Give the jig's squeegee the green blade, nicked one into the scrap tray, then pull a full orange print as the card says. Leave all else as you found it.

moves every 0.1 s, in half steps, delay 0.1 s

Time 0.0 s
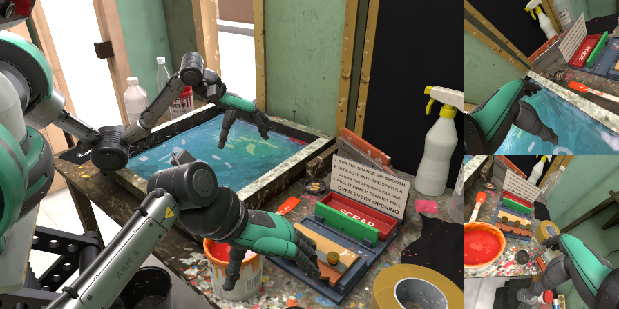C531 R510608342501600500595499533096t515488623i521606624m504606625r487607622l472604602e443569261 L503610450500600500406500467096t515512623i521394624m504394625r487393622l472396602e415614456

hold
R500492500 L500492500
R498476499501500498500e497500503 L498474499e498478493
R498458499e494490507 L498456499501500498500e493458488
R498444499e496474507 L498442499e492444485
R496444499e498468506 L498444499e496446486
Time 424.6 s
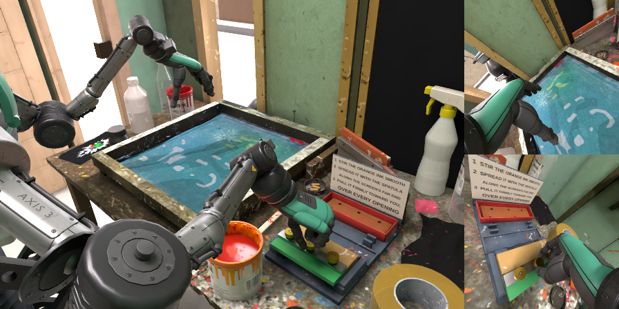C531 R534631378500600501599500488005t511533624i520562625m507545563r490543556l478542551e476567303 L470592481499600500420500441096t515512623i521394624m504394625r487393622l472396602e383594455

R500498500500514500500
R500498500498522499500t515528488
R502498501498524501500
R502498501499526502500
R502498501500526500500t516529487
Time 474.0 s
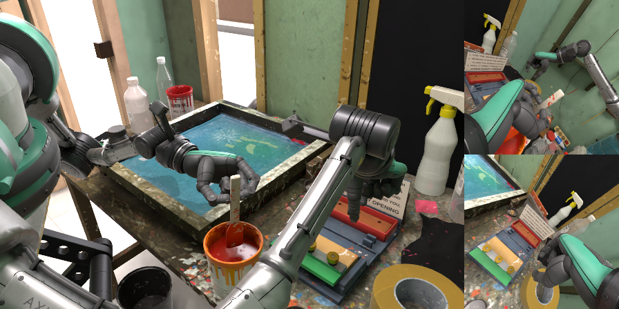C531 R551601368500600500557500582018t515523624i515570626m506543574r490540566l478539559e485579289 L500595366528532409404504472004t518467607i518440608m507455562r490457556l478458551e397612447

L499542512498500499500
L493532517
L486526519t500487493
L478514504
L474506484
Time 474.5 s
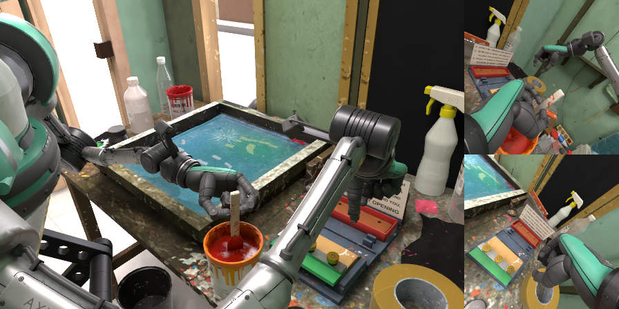C531 R551602368500600500557500582018t515523624i515570626m506543574r490540566l478539559e485579289 L498605370528531409404504472004t518467607i518440608m507455562r490457556l478458551e391611452

L482500468
L495498461
L513500464
L526500474
L536500492
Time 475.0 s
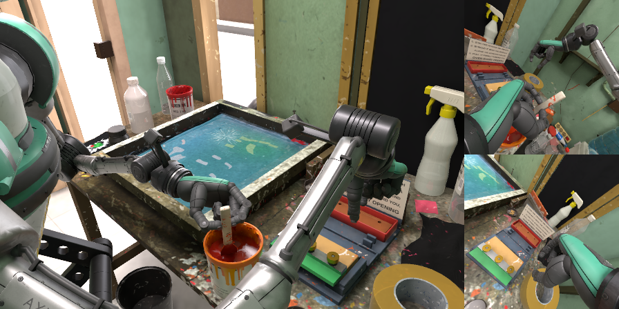C531 R551601368500600500557500582018t515523624i515570626m506543574r490540566l478539559e485579289 L496606363527531409404504472004t517467607i518440608m507455562r490457556l478458551e389614445

L538498507e539494509
L531498522
L519498533
L501500538
L485498535
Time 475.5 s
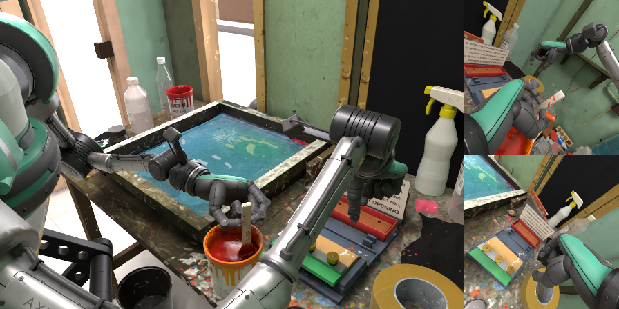C531 R551602368500600500557500582018t515523624i515570626m506543574r490540566l478539559e485579289 L504606366527531409404504472004t517467607i518440608m507455562r490457556l478458551e397612447

L470500524
L464500510
L462500493
L469498478
L482500468
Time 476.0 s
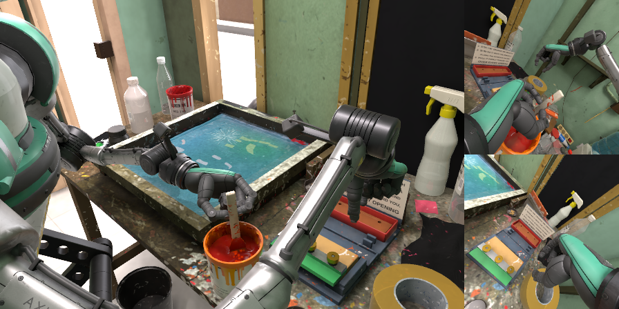C531 R551602368500600500557500582018t515523624i515570626m506543574r490540566l478539559e485579289 L497606370528531409404504472004t517467607i518440608m507455562r490457556l478458551e390610452

L497500462
L515500465
L526500474
L536500492
L536498506
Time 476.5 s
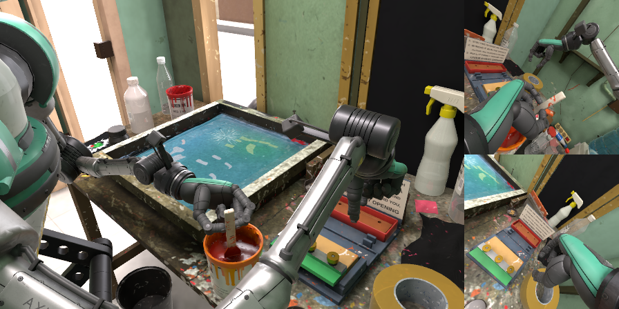C531 R551601368500600500557500582018t515523624i515570626m506543574r490540566l478539559e485579289 L498606362527531409404504472004t517467607i518440608m507455562r490457556l478458551e391614444

L529498521
L519498533
L503500538
L487498536
L472498525
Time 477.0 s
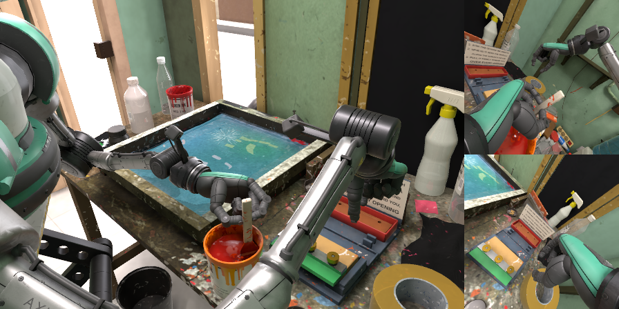C531 R551602368500600500557500582018t515523624i515570626m506543574r490540566l478539559e485579289 L504606368527531409404504472004t517467607i518440608m507455562r490457556l478458551e396612448

L462498510
L462500493
L469500478
L482500468e490512476
L497500462
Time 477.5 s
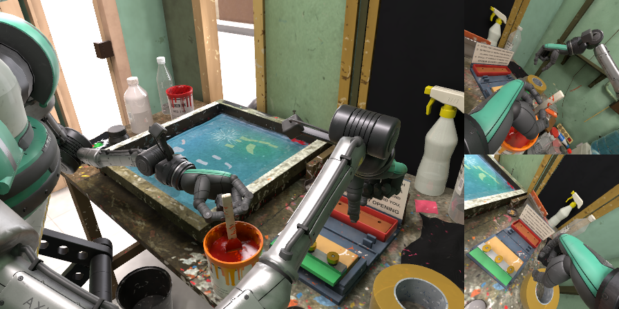C531 R551601368500600500557500582018t515523624i515570626m506543574r490540566l478539559e485579289 L495606369528531409404504472004t517467607i518440608m507455562r490457556l478458551e388611450

L515500465
L526500474
L534500491
L536498504
L531498522
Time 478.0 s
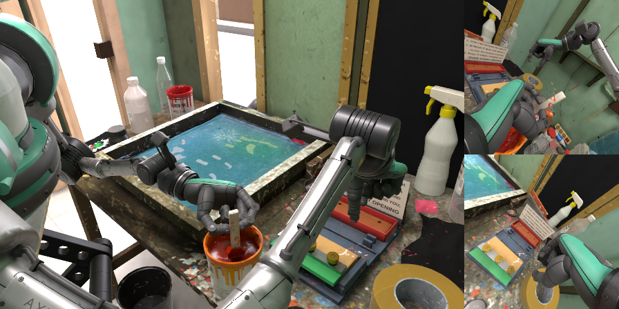C531 R551601368500600500557500582018t515523624i515570626m506543574r490540566l478539559e485579289 L499606362527531409404504472004t517467607i518440608m507455562r490457556l478458551e393614443

L519498533
L501500538
L485498535
L472500525
L463498512
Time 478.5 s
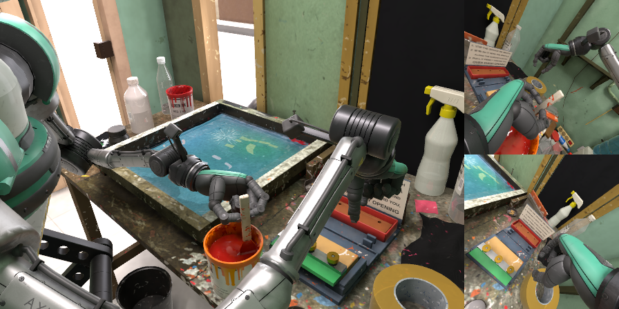C531 R551602368500600500557500582018t515523624i515570626m506543574r490540566l478539559e485579289 L503606369528531409404504472004t517467607i518440608m507455562r490457556l478458551e395611450

L462500493
L469500478
L482500468
L497498462
L515500465
